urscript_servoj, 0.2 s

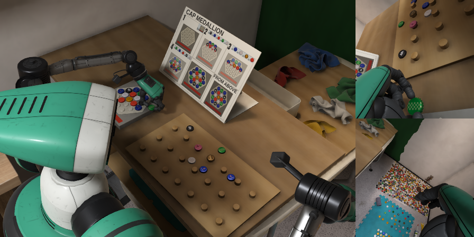R joints 34 106 13 103 106 -87 16, 409 -422 1225, 0 0 -100, 100 0 0, 96, tips 15 -12 123, 21 106 124, 4 106 125, -13 107 122, -28 104 102. L joints 87 81 -84 94 119 -64 -61, 480 364 895, 0 2 -100, -42 91 2, 13, tips 18 -27 107, 18 -65 108, 7 -44 67, -10 -42 59, -22 -41 53. Torso joints 223. Base. Camera -70 -586 1914, 41 58 -70, 82 -57 0
servoj([0.5913, 1.8542, 0.2270, 1.7931, 1.8461, -1.5210, 0.2784]) # right
rq_move(0) # right
set_thumb([0.015, -0.012, 0.123]) # right
set_index([0.021, 0.106, 0.124]) # right
set_middle([0.004, 0.106, 0.125]) # right
set_ring([-0.013, 0.107, 0.122]) # right
set_little([-0.028, 0.104, 0.102]) # right
servoj([1.5126, 1.4159, -1.4696, 1.6392, 2.0754, -1.1124, -1.0714]) # left
rq_move(221) # left
set_thumb([0.018, -0.027, 0.107]) # left
set_index([0.018, -0.065, 0.108]) # left
set_middle([0.007, -0.044, 0.067]) # left
set_ring([-0.010, -0.042, 0.059]) # left
set_little([-0.022, -0.041, 0.053]) # left
set_torso([0.223])
set_base([0.000, 0.000, 0.0000])

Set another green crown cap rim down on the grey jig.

servoj([1.4807, 1.5089, -1.4511, 1.5890, 2.1386, -1.1797, -1.2106]) # left
rq_move(255) # left
set_thumb([0.017, -0.028, 0.105]) # left
set_index([0.018, -0.060, 0.106]) # left
set_little([-0.021, -0.041, 0.053]) # left
set_base([0.000, 0.000, -0.0001])
